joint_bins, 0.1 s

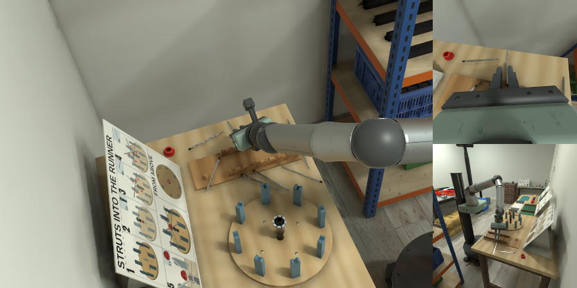R joints -5 66 -46 95 139 -5 106, 573 -414 58, 20 -74 -65, -97 -26 0, 12. Torso joints 505. Base. Camera 782 581 1313, -8 -61 -79, -96 27 -11

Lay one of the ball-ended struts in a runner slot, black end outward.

131 129 130 124 128 125 128 27 128 128 128 128
